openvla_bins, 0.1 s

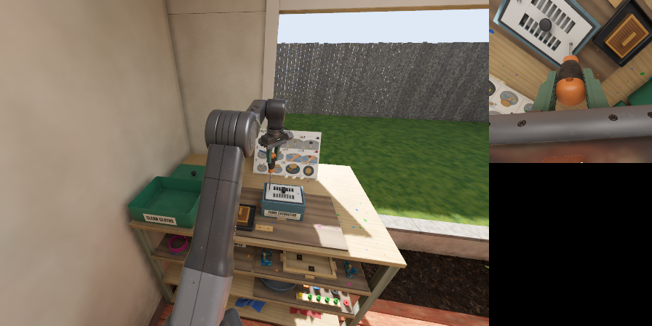R 126 -17 847, 0 85 52, -82 30 -49, 31. Camera 1577, 0 -86 -52

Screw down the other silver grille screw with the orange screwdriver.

129 128 129 129 90 105 49
